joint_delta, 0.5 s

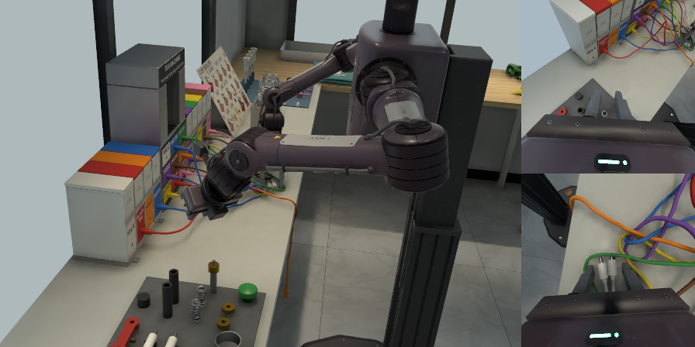R joints 32 71 -65 92 -60 7 -2, 350 -325 785, -10 39 -91, 97 24 0, 50. L joints 75 98 -88 122 -40 14 66, 441 300 1015, 43 -51 -74, -76 -64 0, 24. Torso joints 784. Base. Camera 181 1315 1620, 11 -89 -44, -99 -15 5

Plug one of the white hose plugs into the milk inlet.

R499499500501502499501450 B500500500
